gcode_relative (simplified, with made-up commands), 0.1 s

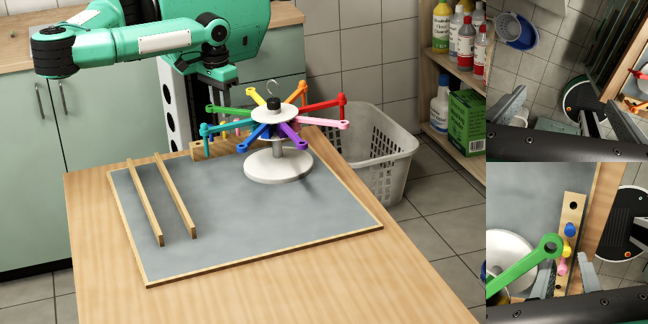R 399 -124 987, 1 1 -100, -98 -20 -1, 30. L 569 348 1238, 0 0 -100, 0 -100 0, 110. Base. Camera 2109 -820 1794, -81 35 -46, 44 89 -9

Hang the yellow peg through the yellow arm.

T1 G91 G1 X-0.2 Y-0.6 Z-1.4
